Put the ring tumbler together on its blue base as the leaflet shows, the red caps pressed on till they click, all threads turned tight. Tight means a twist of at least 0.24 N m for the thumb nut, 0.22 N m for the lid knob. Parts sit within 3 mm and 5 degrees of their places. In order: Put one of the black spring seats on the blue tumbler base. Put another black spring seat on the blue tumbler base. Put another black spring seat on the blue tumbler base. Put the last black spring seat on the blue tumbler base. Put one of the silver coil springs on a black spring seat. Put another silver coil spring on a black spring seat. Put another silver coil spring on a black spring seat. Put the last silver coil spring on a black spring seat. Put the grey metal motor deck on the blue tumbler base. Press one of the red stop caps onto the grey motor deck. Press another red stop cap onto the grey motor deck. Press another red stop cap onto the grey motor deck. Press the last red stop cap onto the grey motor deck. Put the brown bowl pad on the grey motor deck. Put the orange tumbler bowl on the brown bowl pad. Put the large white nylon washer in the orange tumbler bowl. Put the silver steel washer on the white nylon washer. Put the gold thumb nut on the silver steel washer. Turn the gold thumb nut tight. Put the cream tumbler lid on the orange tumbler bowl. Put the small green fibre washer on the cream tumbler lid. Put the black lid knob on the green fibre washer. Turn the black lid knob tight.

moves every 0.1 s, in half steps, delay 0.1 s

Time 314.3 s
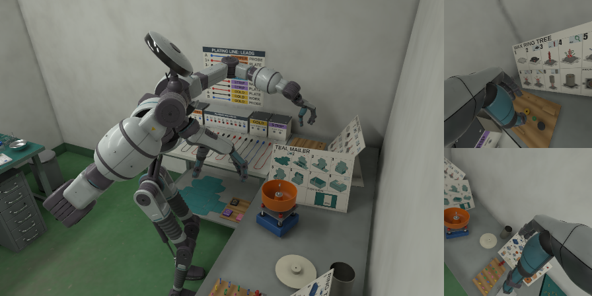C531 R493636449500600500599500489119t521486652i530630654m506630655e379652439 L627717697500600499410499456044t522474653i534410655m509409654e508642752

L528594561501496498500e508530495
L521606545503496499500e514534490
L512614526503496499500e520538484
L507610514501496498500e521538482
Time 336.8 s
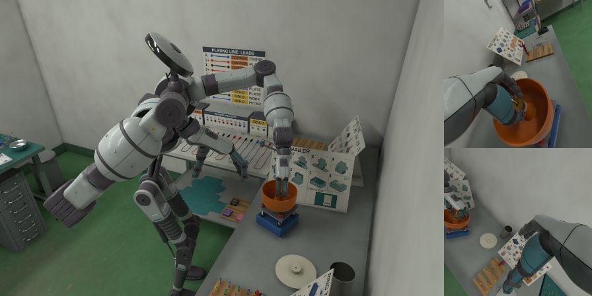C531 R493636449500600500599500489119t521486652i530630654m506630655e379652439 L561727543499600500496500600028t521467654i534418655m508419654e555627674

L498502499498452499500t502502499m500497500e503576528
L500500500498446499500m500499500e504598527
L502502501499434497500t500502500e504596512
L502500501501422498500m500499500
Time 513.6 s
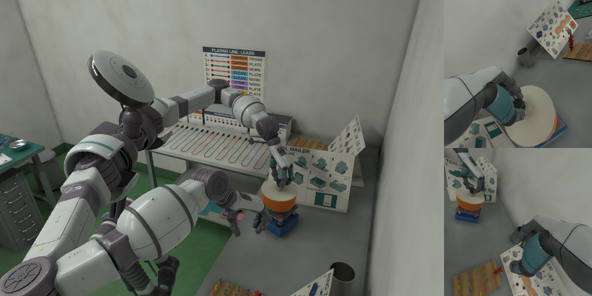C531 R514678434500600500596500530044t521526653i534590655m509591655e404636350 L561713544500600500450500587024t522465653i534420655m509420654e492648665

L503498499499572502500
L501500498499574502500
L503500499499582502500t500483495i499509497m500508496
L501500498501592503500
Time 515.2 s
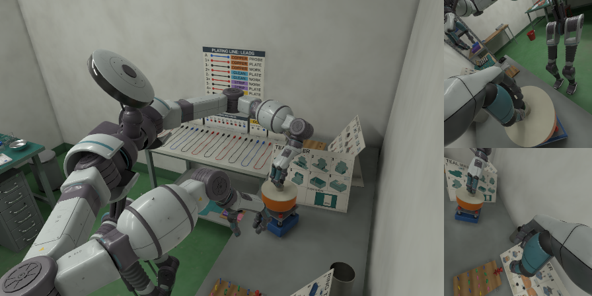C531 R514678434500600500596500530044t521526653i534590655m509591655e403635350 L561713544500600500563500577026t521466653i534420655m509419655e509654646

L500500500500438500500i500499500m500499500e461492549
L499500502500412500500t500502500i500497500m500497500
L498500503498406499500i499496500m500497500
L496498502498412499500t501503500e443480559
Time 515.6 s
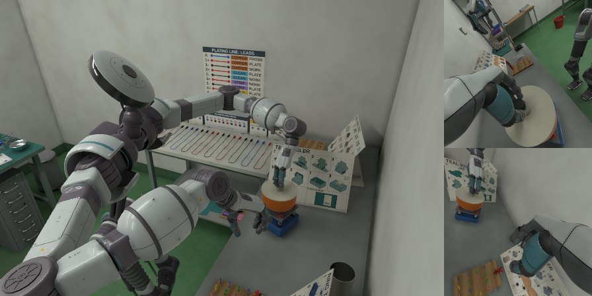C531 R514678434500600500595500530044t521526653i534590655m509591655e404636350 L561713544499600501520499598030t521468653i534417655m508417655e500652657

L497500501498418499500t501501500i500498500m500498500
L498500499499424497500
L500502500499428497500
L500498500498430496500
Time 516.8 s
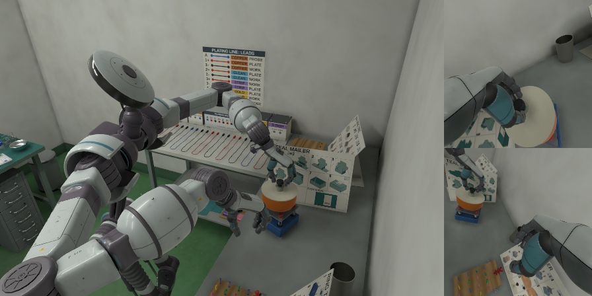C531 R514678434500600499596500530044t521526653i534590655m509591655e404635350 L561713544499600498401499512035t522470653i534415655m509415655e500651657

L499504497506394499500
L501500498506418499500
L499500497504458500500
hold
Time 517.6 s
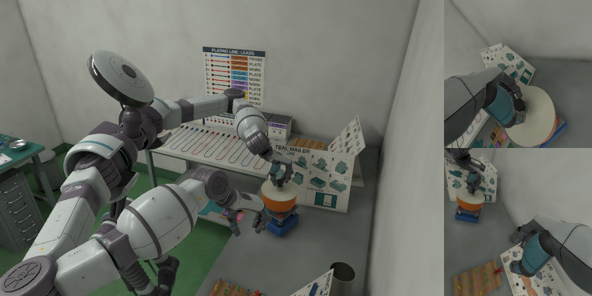C531 R514678434500600499595500530044t521526653i534590655m509591655e404636350 L560713544500600499414499450035t522470653i534414655m509415655e512654643

L503502499500504500500t500496500i500505500m500505500
L502502501500506500500
L499500502500508500500t500496500i500505500m500505500
L499500502500510500500t500501500i500501500m500501500e495490508
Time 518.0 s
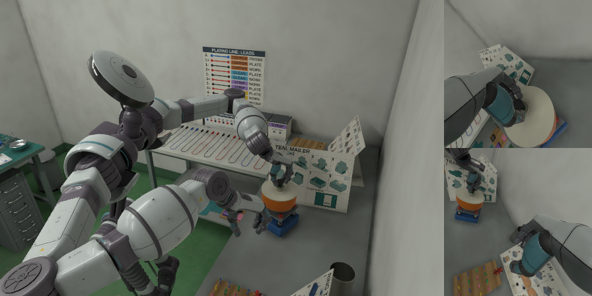C531 R514678434500600500595500530044t521526653i534590655m509591655e404636350 L561713543499600500412499453028t522467653i534419655m509418655e511654644

L499500502500512500500t500488497i499506498m499506497
L500500500500520500500t501475493i498512496m499512495
L500500500500534500500t502467489i498515495m499515494
L499498502500562500500
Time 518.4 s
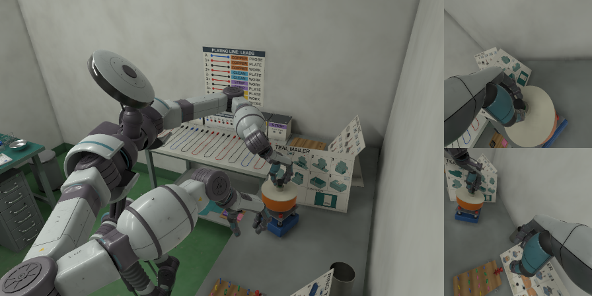C531 R514678434500600500596500530044t521526653i534590655m509591655e404636350 L560713544499600500407499463024t522465653i533421654m509421654e508653647

L501498503497588501500t503469489i498516495m499515494e435488572
L501498503497598501500t503471490i498515495
L501498503496598500500t502473491i498514496m499513495
L501498503496590500500t502475492i498513496e446490551
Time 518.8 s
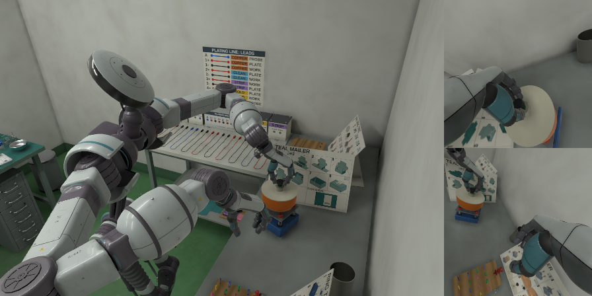C531 R514678434500600500595500530044t521526653i534590655m509591655e403636350 L560713544499600501402499522023t522465653i533421654m509421654e496651660

L502498501497582501500t501477493i498512497m500512496e463480536
L502498501497576501500t501478493m500511496
L502498501497574501500t501479494i499511497
L502498501496572502500t501480494m500510496e499494502
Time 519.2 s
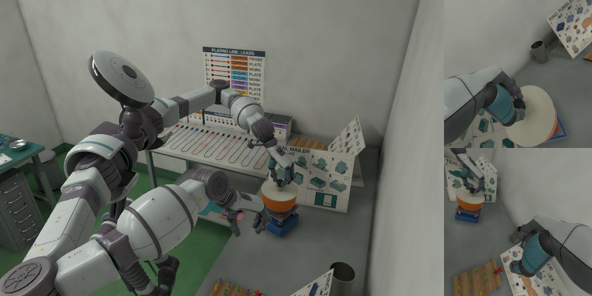C531 R514678434500600500596500530044t521526653i534590655m509591655e404636350 L561713544500600501426499567024t522465653i533421655m509421654e492648665

L502498501498572503500t500481495i499510497
L502498501499572502500t500482495m500509497
L500498500499572502500
L502498501499574502500t500482495i499509497
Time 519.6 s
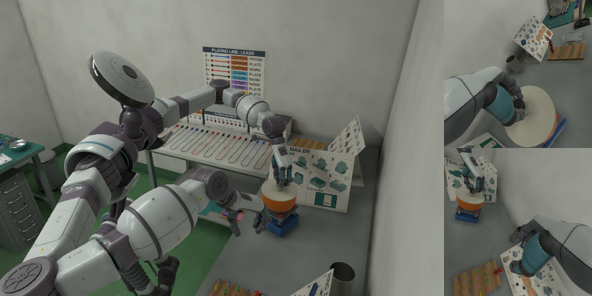C531 R514678434500600500596500530044t521526653i534590655m509591655e404636350 L561713544500600500473500596024t522465653i534421655m509420654e494649662

L502500501499584502500t500483495
R500500500 L501498498501592503500
L501498498501598503500
L501498498501598503500e568510420
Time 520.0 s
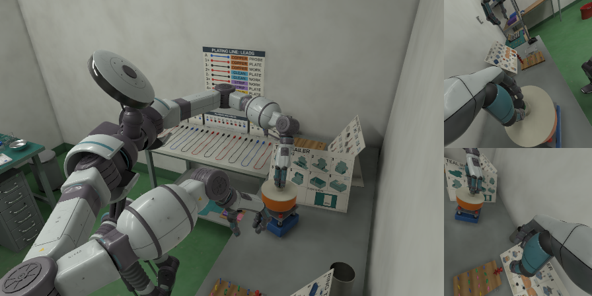C531 R514678434500600499596500530044t521526653i534590655m509591655e404636350 L561713544500600499532500595024t522465653i534421654m510420655e504654652

L501498498502570501500t501481495m499510496
hold
L500498500503506502500i498510497
hold
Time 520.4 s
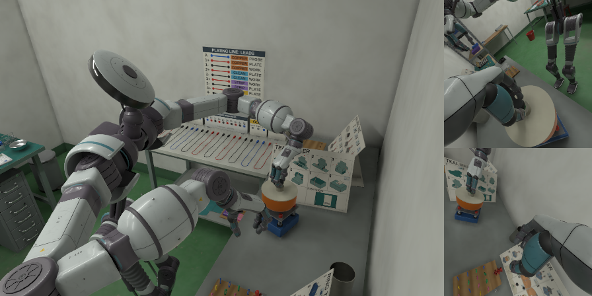C531 R514678434500600500595500530044t521526653i534590655m509591655e404636350 L561713544500600499566500575024t522465653i534421654m509420654e510654645

hold
hold
hold
L501498498500496500500t500489497i499506498m500505498
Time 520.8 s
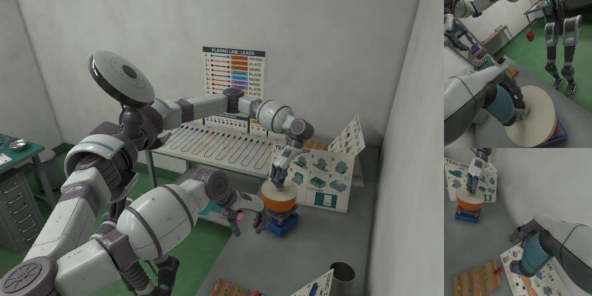C531 R514678434500600500595500530044t521526653i534590655m509591655e404636350 L561713544499600500566501575024t522465653i534421654m509421654e510654645

L505498496500490500500t500499500i500501500m500501500
L505498496500478500500t500501500i500499500m500499500
L504498498500464500500
L502500501501436498500t499500500i500499500m500499500e458490551
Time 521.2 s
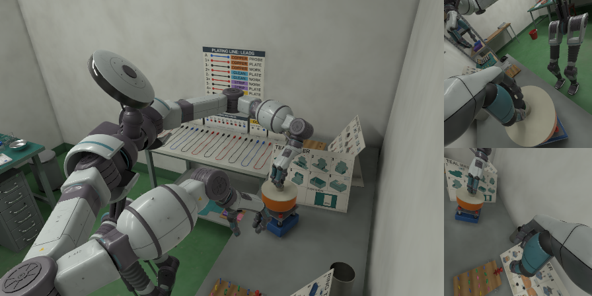C531 R514678434500600500595500530044t521526653i534590655m509591655e404636350 L561713543499600500558500582027t523467653i535419655m509419655e508654647

L501500503501412498500t500501500m500498500
L500498504498406499500t500503500i500497500m500496500
L497500505497410498500e442482560
L498500503497418498500i499497500
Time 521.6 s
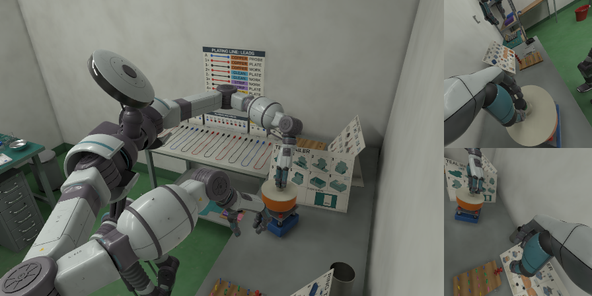C531 R514678434500600500595500530044t521526653i534590655m509591655e403636350 L562713544499600501511499599030t522468653i535417655m509418655e500652656

L499500502498424499500m500499500
L499500502498430499500m500499500
L499500502499432497500t499500500m500499500
L496500502499432497500
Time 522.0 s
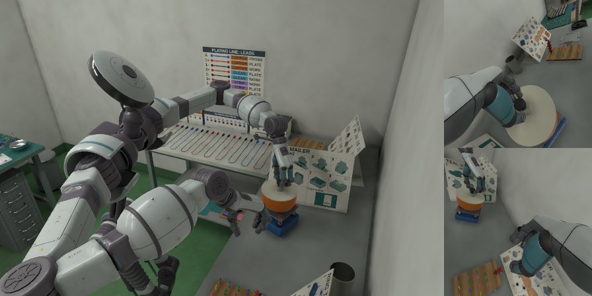C531 R514678434500600500596500530044t521526653i534590655m509591655e404636350 L562713544498600500453499588035t522470653i534414655m509415655e492649665

L496502502499430497500
L497500501501428498500
L497502501501424498500
L498500499502420497500
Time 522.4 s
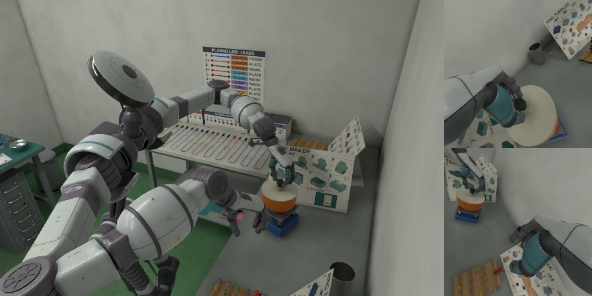C531 R514678434500600500596500530044t521526653i534590655m509591655e404636350 L561713545498600499416499555035t521470653i534414655m509415655e492650664

L498500499502412497500e547508456
L498500499503402499500
L497502498503396499500e577508417
L498502496504394500500
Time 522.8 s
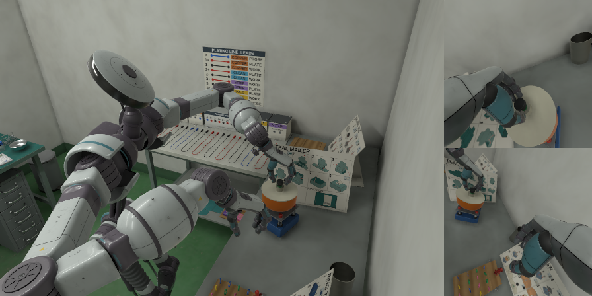C531 R514678434500600499596500530044t521526653i534590655m509591655e404636350 L560713545499600498400499494035t521470653i534414655m509415655e503652654

L499500497506418499500
L498500499506458499500
L499500502
hold
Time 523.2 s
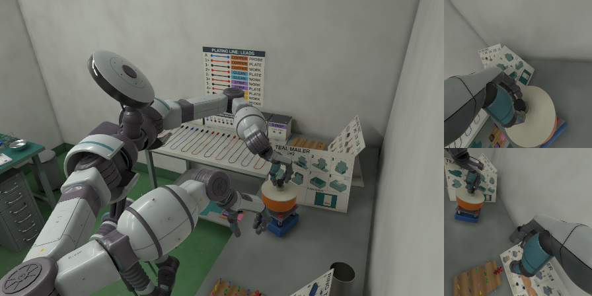C531 R514678433500600500596500530044t521526653i534590655m509591655e404636350 L560713544500600498413499450035t521470653i534414655m509415655e511654644

hold
hold
L501500498502502501500t500498500i500503500m500502500
L500500500502504501500t500494500i500506500m500505500
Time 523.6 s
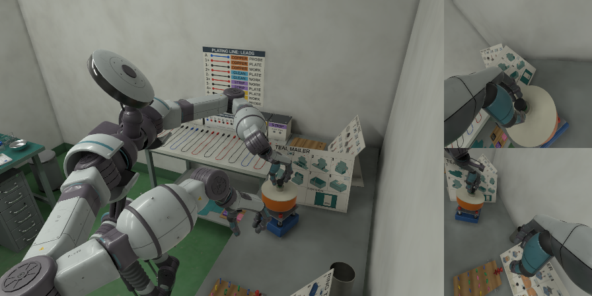C531 R514678434500600500596500530044t521526653i534590655m509591655e404636350 L560713544500600500413500450035t521470653i534414655m509415655e511654644

L500500500500506500500t500495500m500505500
L499500502500508500500t500495500i500506500m500505500
L499500502500510500500t500501500i500501500m500505500
L500500500500512500500t500493499i499505499m500503499
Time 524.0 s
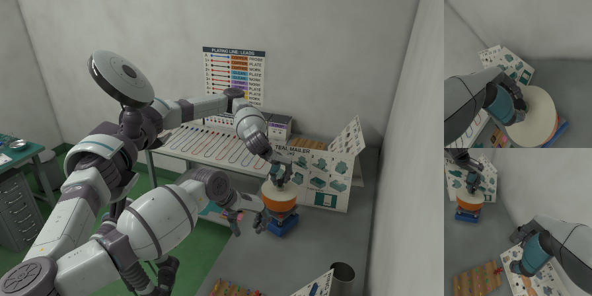C531 R514678434500600500596500530044t521526653i534590655m509591655e403636350 L560713544500600500411500454027t522467654i534419655m509420655e510654645

L500502500499520502500t501480494i498511496m499508496e485490524
L500502500499534502500t503467489i498517494m499512494
L502500501499562502500t502474491i498515495m499510495
L503500502498588499500m500509496e434490574
